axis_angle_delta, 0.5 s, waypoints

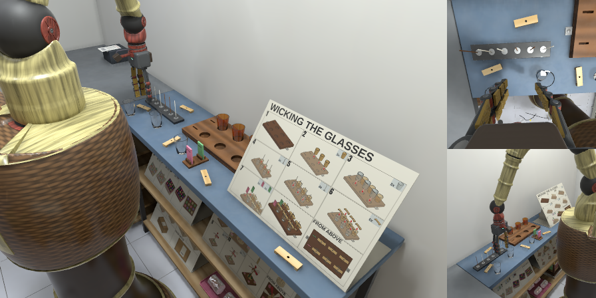R 492 223 114, 0 -1 -100, -27 -96 1, 66. Camera -273 -730 666, 66 49 -57, 60 -80 1

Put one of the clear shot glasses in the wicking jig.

position: -1.0 9.3 -1.7; rotation: 0.96 0.27 -0.03 1.1
